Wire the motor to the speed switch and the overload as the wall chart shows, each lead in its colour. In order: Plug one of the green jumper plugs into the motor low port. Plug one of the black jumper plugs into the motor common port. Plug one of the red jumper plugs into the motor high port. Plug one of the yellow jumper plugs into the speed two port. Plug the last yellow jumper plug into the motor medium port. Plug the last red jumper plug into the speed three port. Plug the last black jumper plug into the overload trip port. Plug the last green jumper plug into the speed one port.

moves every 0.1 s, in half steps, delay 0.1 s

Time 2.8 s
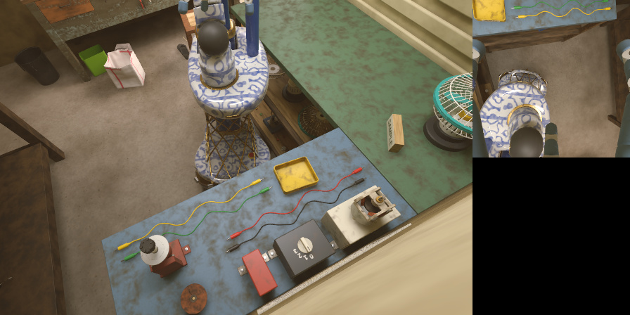C559 R482577393491589455402499519142t500418647i571541647m429541647e467560490

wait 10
B503498505
B511492517
B522484534
B532477550
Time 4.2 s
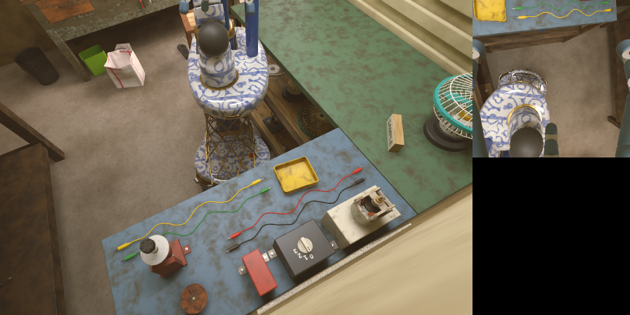C559 R483577392491589454401499517142t500418647i571541647m429541647e465560488

B539473561
B544471569
B546470571
B544471568
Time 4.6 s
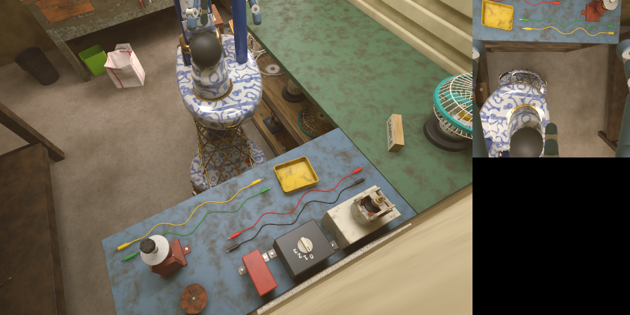C559 R486577379499589454400499500142t500418647i571541647m429541647e453560470

B538474559
B530479547
B520486532
B509493515
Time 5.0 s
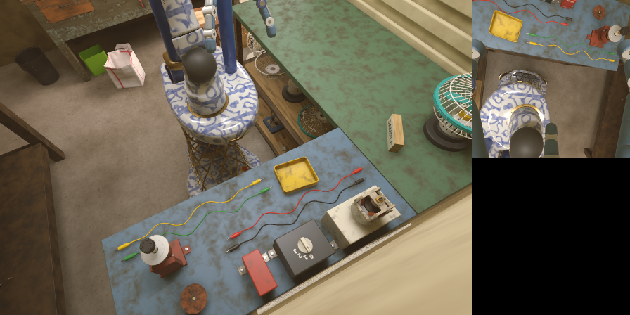C559 R494577364508589455402499482142t500418647i571541647m429541647e444560447

hold
hold
hold
hold
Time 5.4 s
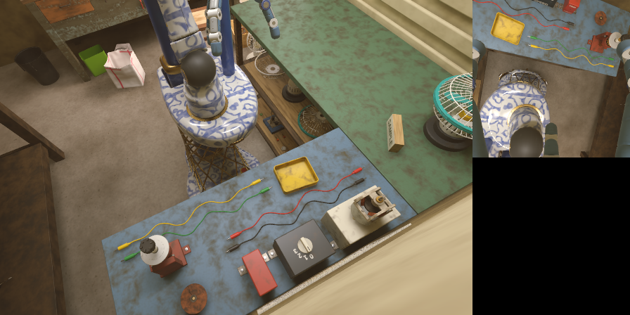C559 R494577364509589455402499480142t500418647i571541647m429541647e443560447

hold
hold
R500502500
R500512500e500512500
R500528500e500528500
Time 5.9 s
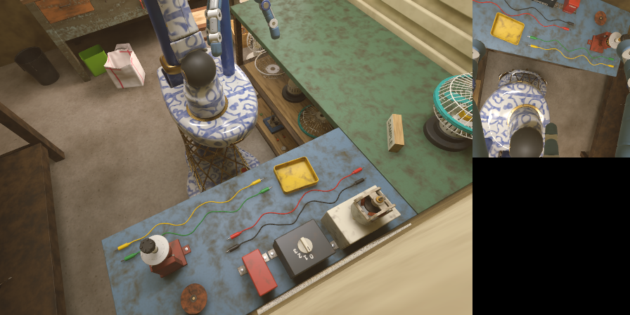C559 R494577363508589455402499480142t500418647i571541647m429541647e443561447

R500542500e500540500
R500550500e498544504
R500552500e498544504
R500544500e499542502
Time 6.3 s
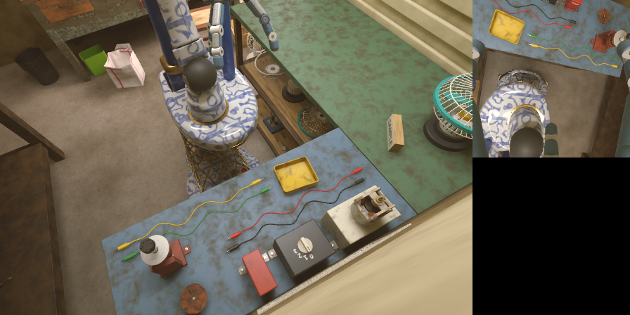C559 R494586363508589455402499480142t500418647i571541647m429541647e443568447

R500540500e500542500
R500538500e501542498
R500540500e501542498
R500540500e500542500
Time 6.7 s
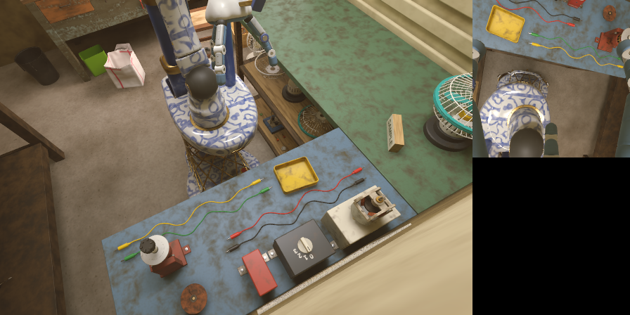C559 R494595363508589455402499480142t500418647i571541647m429541647e443577447

R500540500e500542500
R500538500e501542498
R498532499e503540495
R498518499e503526495
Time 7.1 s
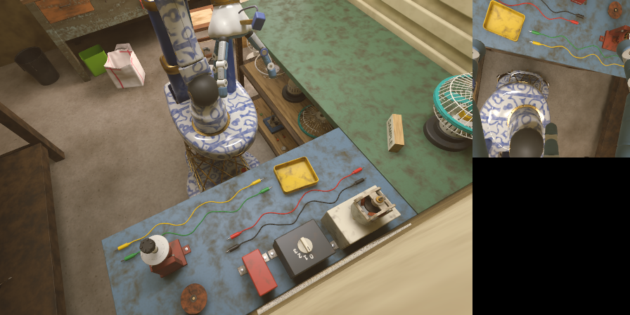C559 R494603364508589455402499480142t500418647i571541647m429541647e443586447

hold
hold
hold
hold
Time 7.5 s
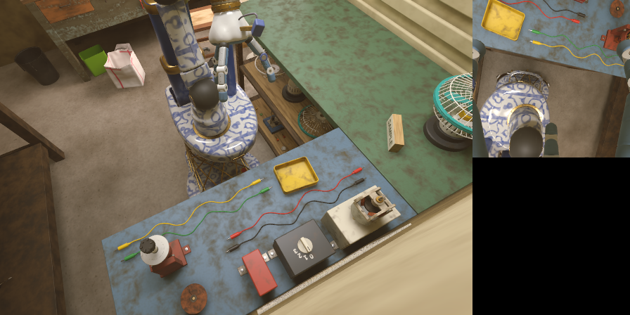C559 R494606363508589455402499480142t500418647i571541647m429541647e443589447

R503504497501496503500t500503500i497499500m503498500
R506506492502490505500t500509500i493496500m507496500
R511512485504482511500t500512500i490494500m510494500
R515516483507476514500t500510500i491494500m509495500
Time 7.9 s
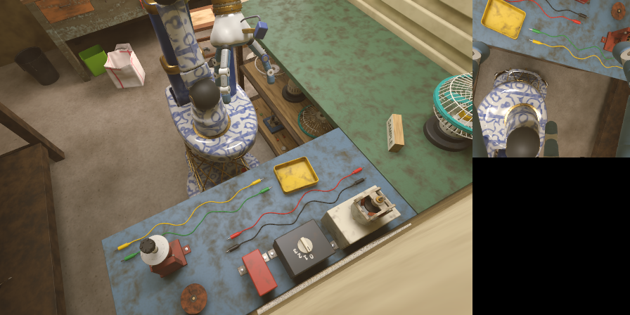C559 R495607362508589456403497476135t500425647i565538647m435538647e443588446

R516520479508472515500t500507500i491495500m509495500
R517522477508468515500t500506500i491495500m509495500
R515524476508466517500t500505500i491495500m509495500
R515524476510466516500t500506500i491495500m509495500
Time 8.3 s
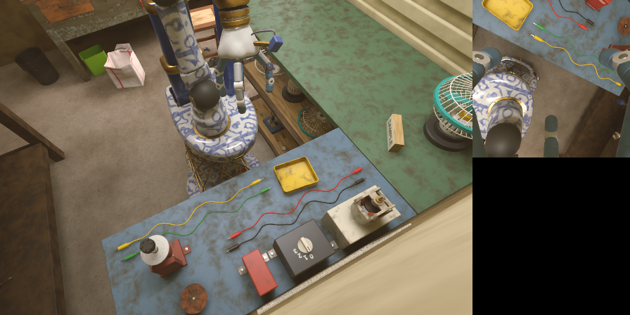C559 R499612358506593464413487452108t500436647i553530647m447530647e446585437

R514522475511466514500t500507500i491495500m509495500
R514522475509466513500t500508500i491495500m509494500
R514524475508466512500t500508499i490494499m510494499
R513524477510466511500t500508499i490494495m510494495
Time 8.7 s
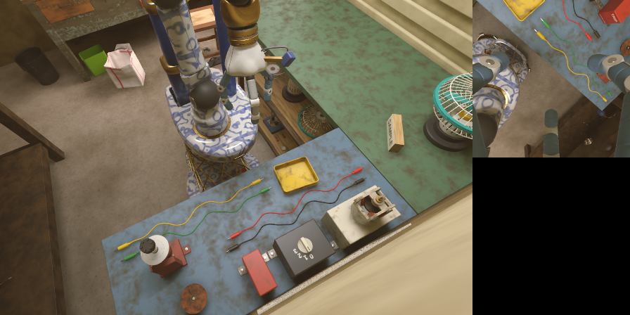C559 R501616353505596471427484434088t500444647i543525647m457525647e449583431

R511524476511464510500t500508500i490494491m510494491
R511524476512464508500t500508500i489494487m511494487
R511524476510464507500t500511495i490494490m510494490
R509524476510464507500t500512490i490494494m510495494
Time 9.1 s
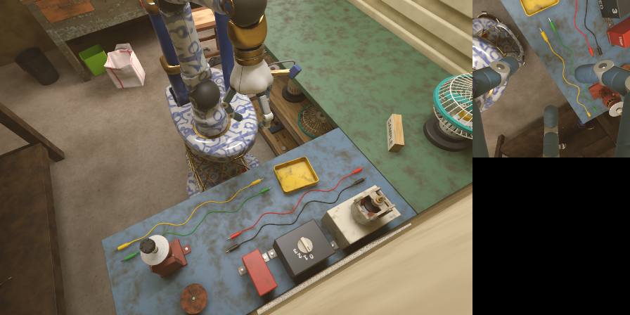C559 R504622348505598482451486414056t500456645i528516634m472516634e454581422

R509524476511464505500t500511488i491495498m509495498
R506526477510464502500t500512491i495497500m505497500
R506526477510464502500t500509495i496498500m504497500
R506526478510464502500t500507498
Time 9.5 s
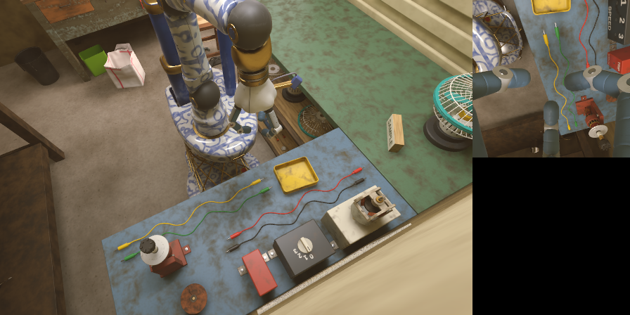C559 R506627344506599491476493403034t500471633i520512633m480511633e459581416

R506526477511464501500t500505500i498499500m502499500
R504528478510462498500t500504500
R504528478511462496500t500505500
R503528479511464496500t500504499i498499499m502499499
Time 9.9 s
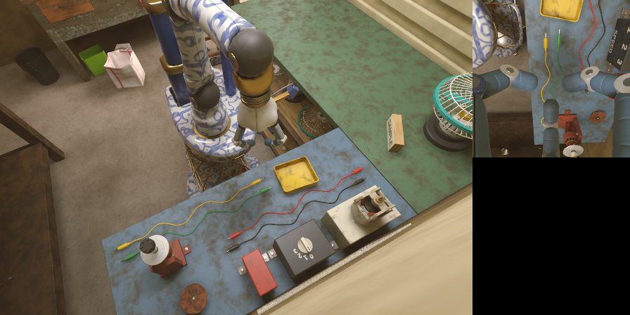C559 R507632340507600499500499400028t500476633i518511633m482510633e462581411

R501530478509464495500t500502500i500499500m500501500
R501530478510464493500i501500500m499500500
R500530480509464491500i501500500m499500500
R500532480509464491500
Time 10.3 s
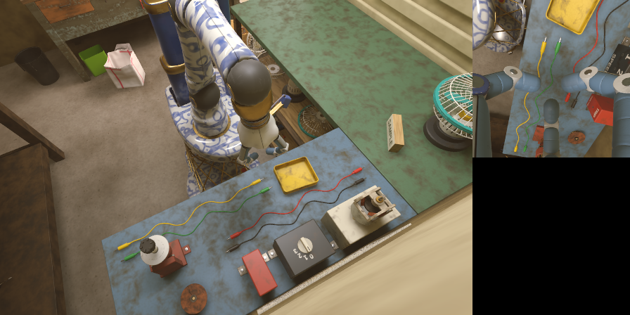C559 R507639335511599510529507405026t500479633i518510632m482510632e468582403

R501532483507464490500
R500534480508464488500
R498534481509464486500
R498536481507466485500
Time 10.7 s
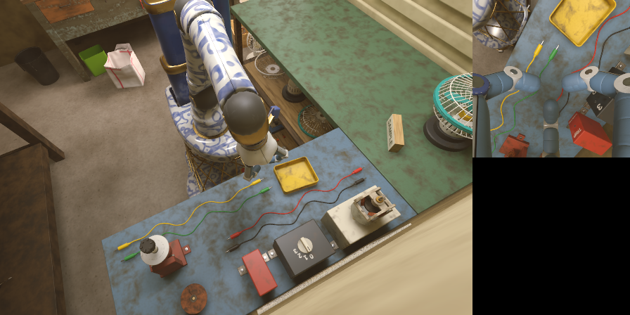C559 R507646332516597520554509416026t500479633i518510632m482510632e472584396

R499536482505466485500
R499538484506466483500
R497538483504466482500
R496540485502468481500
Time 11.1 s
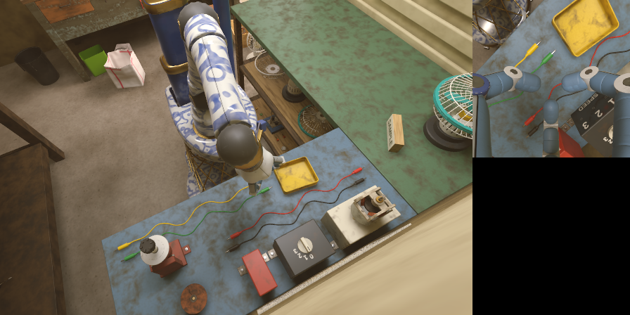C559 R507653329521594528571505430026t500479633i518510632m482510632e474585390

R496540485503468479500
R496542485503468479500
R496544485501470478500
R495544487500472476500
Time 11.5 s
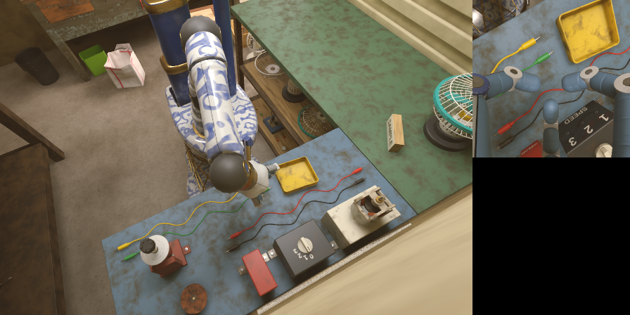C559 R507662326527589535586494449026t500479633i518510632m482510632e475588383

R495544487498472475500
R494542489498474477500
R495536491498478481500
R497528492498484486500
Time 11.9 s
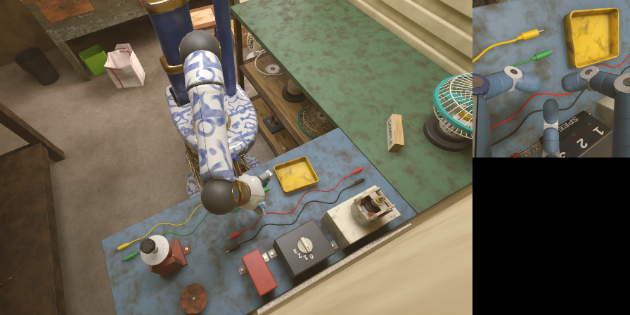C559 R506671323535584541592478466026t500479633i518510632m482510632e474592375

R498520495499490488500
R497514497499494493500
hold
hold
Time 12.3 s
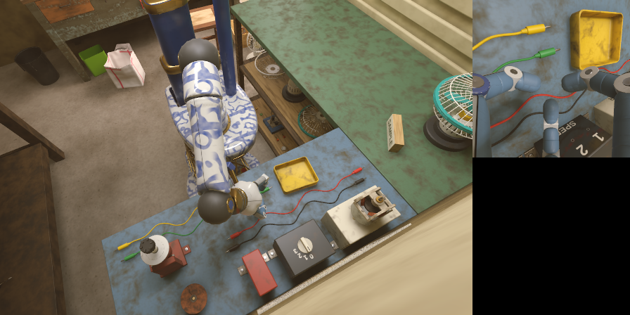C559 R506675322538582543592471473026t500479633i518510632m482510632e474594371

R502500501500500500500
hold
hold
hold
R504508511
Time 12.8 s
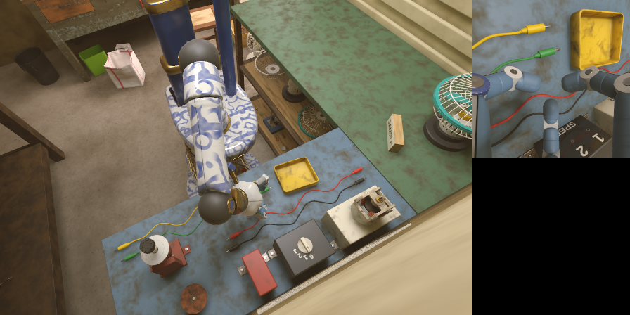C559 R506675322538582543592471473026t500479633i518510632m482510632e474594371

R510518520
R514532526500502500500
R515542529500504500500e510496511
R513548528500506500500e512498508
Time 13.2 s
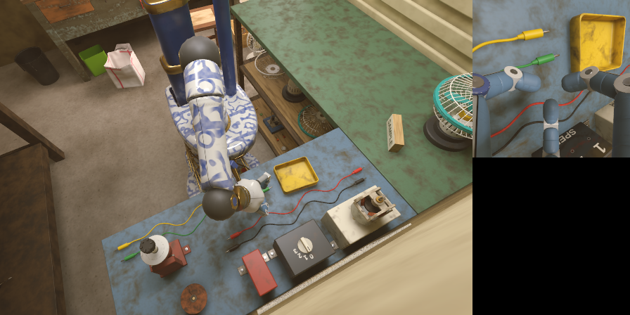C559 R508679326538582543592471472026t500479633i518510632m482510632e474594372

R511548523
R507542514
R505534509
R502524505
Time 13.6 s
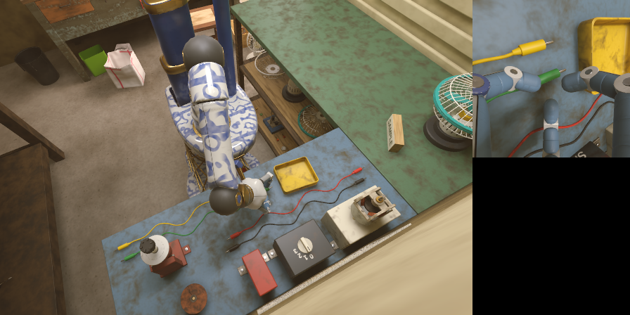C559 R510688330540582542591471470026t500479633i518510632m482510632e476594373

R501514503
hold
hold
R500502500
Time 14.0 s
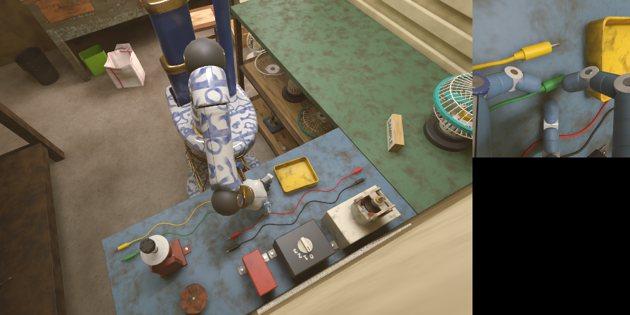C559 R510692331539582542591472470026t500480632i518510632m482510632e477594372

hold
Rt500504500i496498500m504498500
hold
Rt500504500i496498500m504498500
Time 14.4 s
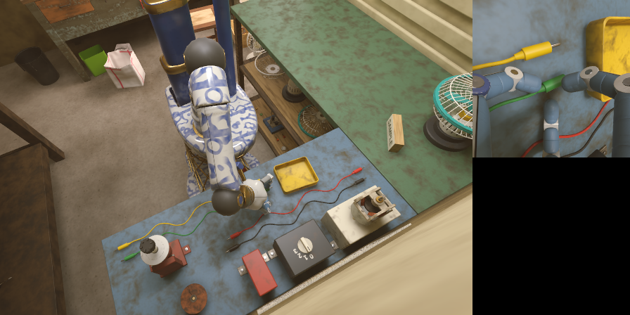C559 R510692331539582542591472470022t500481632i517509632m483510632e477595372

Rt500504500i496498500m504498500
Ri496498500m504498500
Rt500503500i496498500m504498500
Rt500504500i496498500m504498500
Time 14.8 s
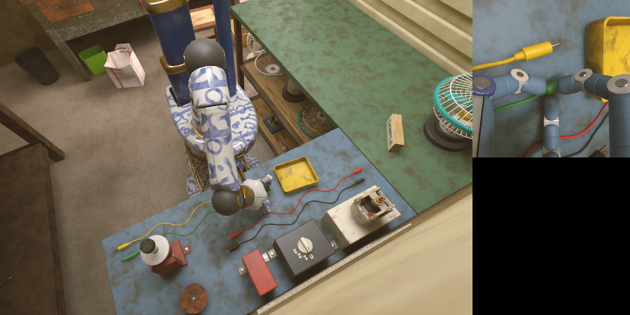C559 R510692331539582542591472470012t500486632i512507632m488507632e477595372

Ri496498500m504497500
Rt500499500i499500500m501499499
Rt500501498i498498498m504497497
Rt500504496i496497496m506496494
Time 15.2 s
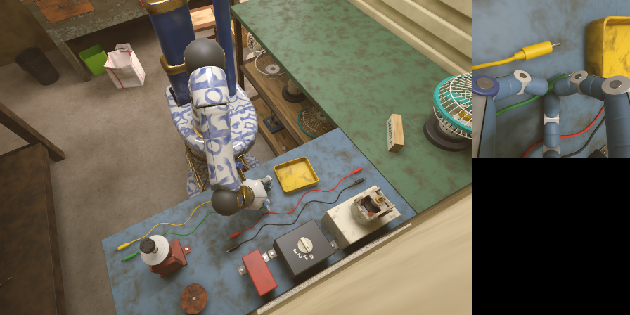C559 R510692331539582542591471470008t500487633i510506632m489506633e477595372

Rt500503498i497498498m505497496
R502498501t500504498i498499499
R504494502t500503498i499500501
R505486504t500504498m503497498
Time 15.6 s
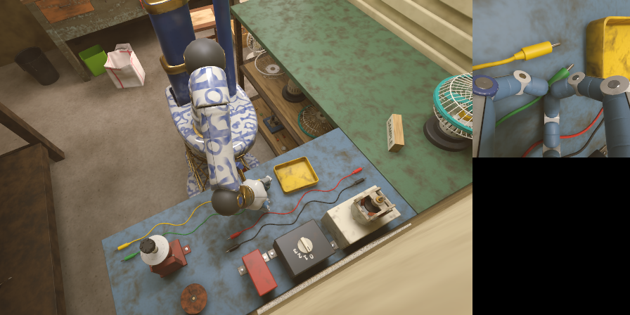C559 R510692331539582542591472470004t500488632i507504630m492506631e477595372

R506476507
R506468507t500501500m501499499
R505462504t500501500i498499499m502498499
R503466503
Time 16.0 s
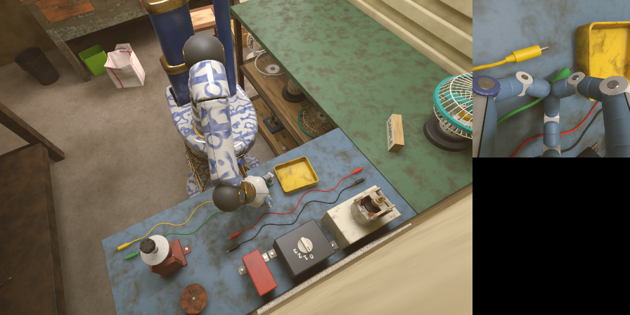C559 R512686332539582542591471470002t500490631i507504631m492505631e476592375

R501480503
hold
Ri499500500
hold
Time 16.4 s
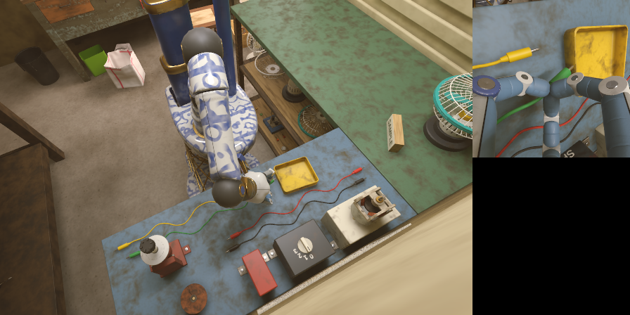C559 R512683333539582542591472470002t500490632i507503631m492505631e475591377

R500498500500504500500
R501494498497510501500
R503488499496516505500
R507482499492526507500
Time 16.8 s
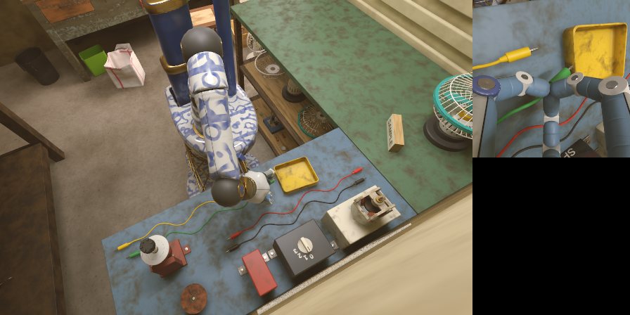C559 R512682333540582540590472467002t500490632i507503631m492505631e475591378

R513480500490532511500
R517480501490534513500
R522482501491536515500
R524484500493538515500
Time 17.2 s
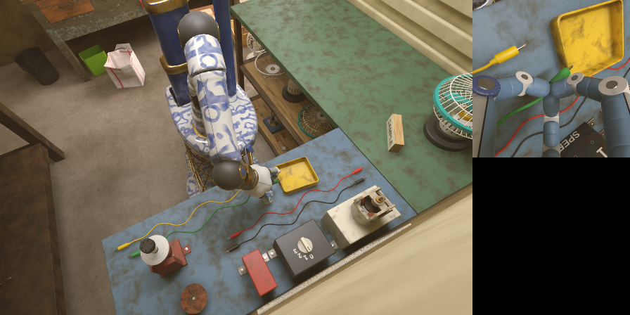C559 R515679332541587526583476451002t500490632i507503631m492505631e473587386

R528486502494538513500
R528488502496538509500
R530490503497538507500
R530492501499538506500
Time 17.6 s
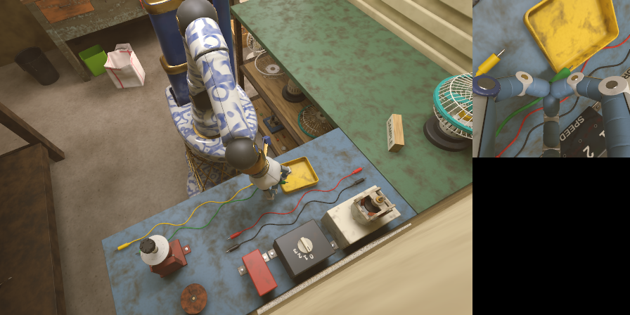C559 R521676332537592510567481428002t500490632i507503631m492505631e472584396

R531496504500538504500t500502499i498499499
R531496504499538502500
R532498502498540499500
R533500500500540496500m503498498
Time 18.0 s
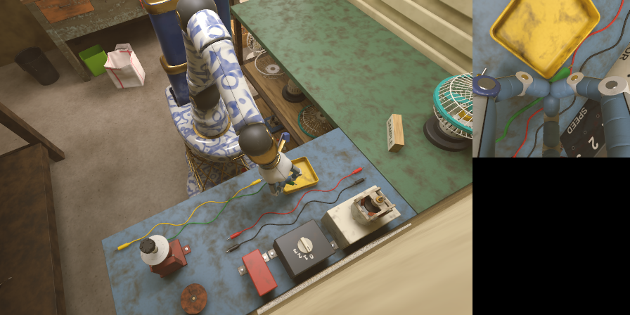C559 R526675332535594501548482414002t500490632i506503631m492505632e472583399

R532500502499538493500t500503499i497499499m504498498
R530502501498538490500i497499498m504497497
R530504501497538488500t500503498
R531506499495536487500t500504498i496498498m505497497
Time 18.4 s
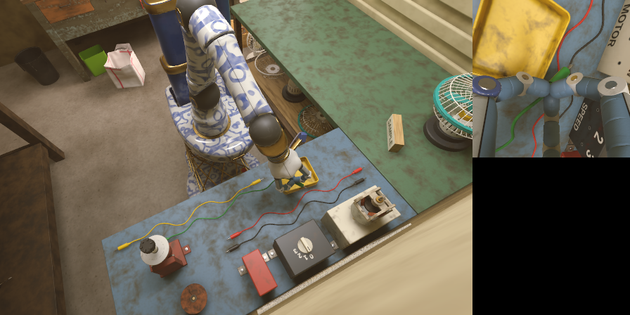C559 R533676332538592489521480404001t500490632i506503631m492505632e472583401

R529506498493536486500t500503498i497498498
R529508498491534482500
R528510497489534482500t500504497i496498497m506496496
R526512497488534483500t500505497i495497497m507496495
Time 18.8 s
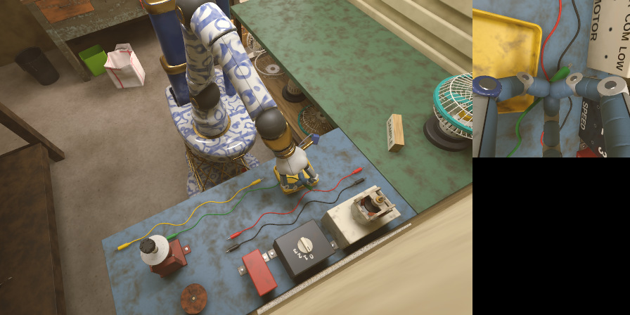C559 R540677331542587475493475403001t500490632i506503631m493505632e471582404

R524512496487532485500m507495495
R520512494487528485500
R519510493487524485500
R516512494490522489500m506496496
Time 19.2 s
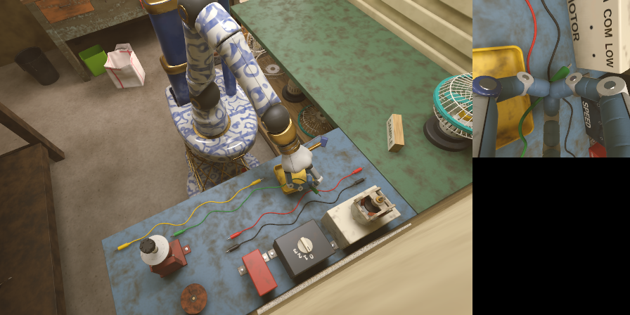C559 R545680329544579457468469410000t500490632i506503631m493505632e473582405

R515512496491518491500t500504497i496498497
R514508493491518491500
R511506490491516491500i496499498
R510504489492514494500
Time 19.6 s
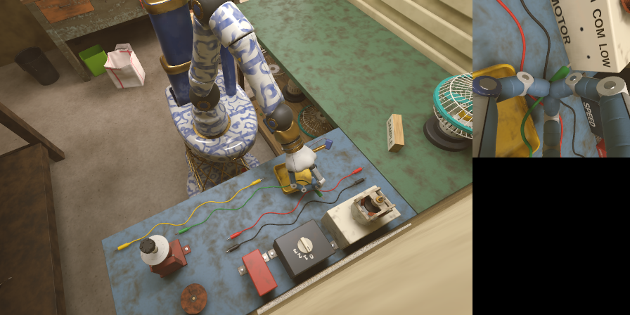C559 R548682328543573446454466418000t500490633i506503631m493505632e482583410

R507504490495512497500
hold
hold
hold
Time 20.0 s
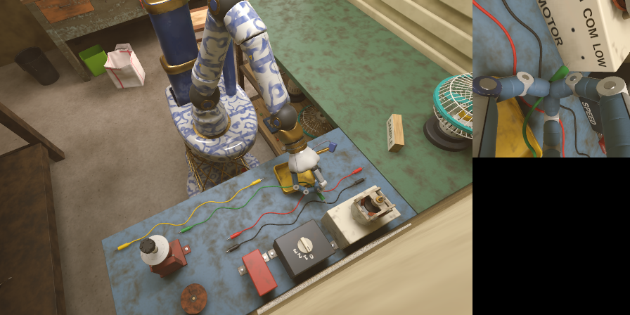C559 R549682326540569440447464423000t500490633i506503631m493505633e489586414

R502502490495504497500
R506504483489508495500
R507504479488510492500
R507502479490510493500
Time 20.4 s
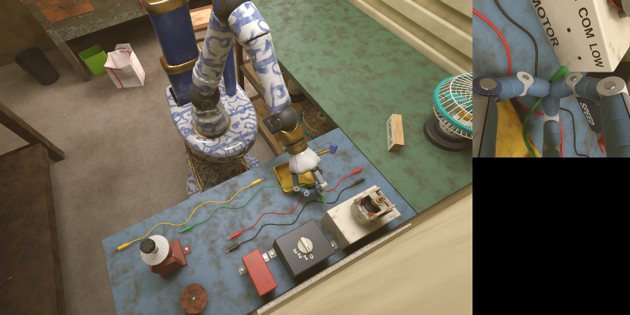C559 R550683324539566436444462426000t500490633i506503631m493505633e493587416

R507500481493506497500
R506500487
R506500487
R507500485
